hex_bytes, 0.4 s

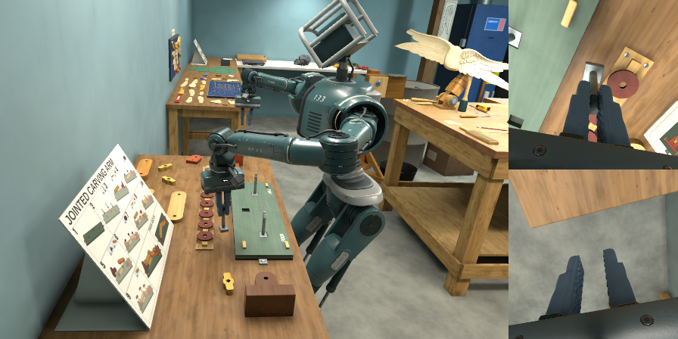R -9 470 1705, -2 100 0, -100 -2 -8, 22. L -55 523 961, 4 100 5, -94 6 -32, 9. Base. Camera 631, 2 38 93, 100 -6 0

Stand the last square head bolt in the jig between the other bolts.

800800800800800800CCC46455888E8797B0990FFF800800800
